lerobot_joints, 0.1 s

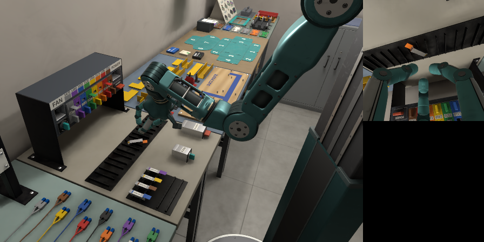R joints 23 12 100 -29 -112 -46, 454 -217 113, 44 -22 -87, 86 37 35, 23, tips 0 -20 152, 17 10 152, -17 10 153. Torso joints 811. Base. Camera 395 551 684, -8 -81 -58, -100 4 7
{"j1.pos": 23.1, "j2.pos": 12.3, "j3.pos": 100.4, "j4.pos": -29.4, "j5.pos": -112.5, "j6.pos": -46.4, "grip.pos": 16, "thumb_x.pos": 0.0, "thumb_y.pos": -20.0, "thumb_z.pos": 152.3, "index_x.pos": 17.3, "index_y.pos": 10.0, "index_z.pos": 152.4, "middle_x.pos": -17.1, "middle_y.pos": 9.8, "middle_z.pos": 152.7, "t1.pos": 811.3, "forward.pos": 0.0, "left.pos": 0.0, "turn_left.pos": 0.0}

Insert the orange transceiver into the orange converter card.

{"j1.pos": 26.2, "j2.pos": 12.5, "j3.pos": 99.5, "j4.pos": -22.7, "j5.pos": -113.1, "j6.pos": -40.2, "grip.pos": 16, "thumb_x.pos": 0.0, "thumb_y.pos": -19.3, "thumb_z.pos": 152.5, "index_x.pos": 16.7, "index_y.pos": 9.9, "index_z.pos": 152.6, "middle_x.pos": -17.1, "middle_y.pos": 10.1, "middle_z.pos": 152.7, "t1.pos": 811.3, "forward.pos": 0.0, "left.pos": 0.0, "turn_left.pos": 0.0}
